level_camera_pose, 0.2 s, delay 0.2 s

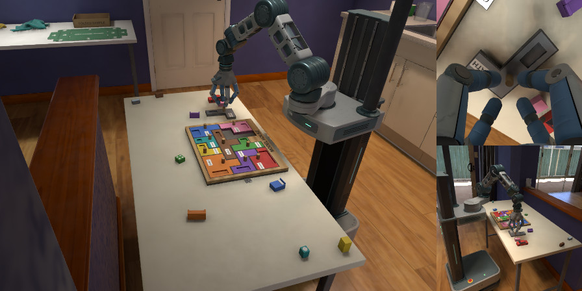R 47 663 1374, 0 100 0, -21 0 98, 37, tips 0 -28 157, 28 0 157, 0 28 158, -28 0 157. Base. Camera 729, 1 56 83, 100 -3 0
R512666593500600500479500598037t500500500i500500500m500500500r500500500 B500500500

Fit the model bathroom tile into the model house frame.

R512672593500600500479500598025t500507501i493500501m500493500r507500500
